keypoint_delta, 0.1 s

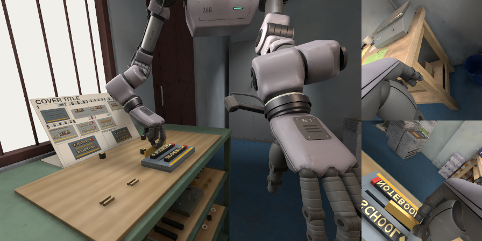R -97 199 567, 1 100 3, 94 0 -34, 0, tips 15 39 124, 21 55 125, 5 54 125, -12 42 56, -28 39 51. L 154 187 214, 0 100 0, -1 0 100, 96, tips 15 12 123, 26 -105 124, 5 -106 125, -16 -106 122, -40 -102 103. Base. Camera 292, -1 21 98, 100 5 0

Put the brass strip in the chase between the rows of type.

R532507538502500503500500498t504526488i499485494m500487493r500500500l500500500 L500500500500501500500500500 B500500500
